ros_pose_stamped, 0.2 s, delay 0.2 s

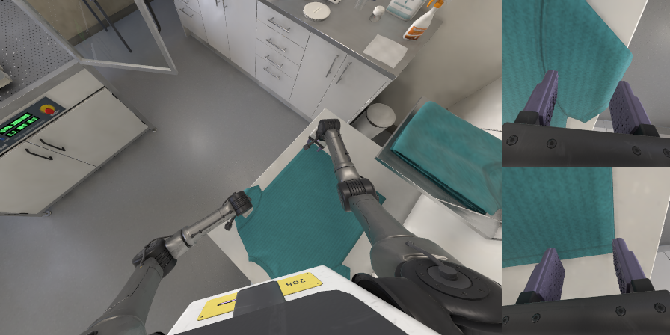R 519 -442 60, 0 0 -100, 83 55 0, 57. L 285 12 68, 0 0 -100, 83 55 0, 61. Base. Head -14 72. Camera 210 -12 887, 30 -7 -95, -23 -97 0
right_pose: {position: {x: 0.5190, y: -0.4420, z: 0.0602}, orientation: {x: -0.473, y: -0.881, z: 0.002, w: 0.001}}
right_gripper: {position: 0.0573}
left_pose: {position: {x: 0.2848, y: 0.0125, z: 0.0675}, orientation: {x: -0.472, y: -0.881, z: -0.001, w: 0.000}}
left_gripper: {position: 0.0610}
base: {forward: 0.0000, left: 0.0000, turn_left: 0.000}
head: {pan: -0.236, tilt: 1.257}

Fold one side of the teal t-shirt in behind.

right_pose: {position: {x: 0.5198, y: -0.4452, z: 0.0294}, orientation: {x: -0.476, y: -0.879, z: -0.003, w: 0.002}}
left_pose: {position: {x: 0.2890, y: 0.0126, z: 0.0308}, orientation: {x: -0.476, y: -0.879, z: 0.001, w: 0.004}}
base: {forward: 0.0001, left: 0.0000, turn_left: 0.000}
head: {pan: -0.236, tilt: 1.447}
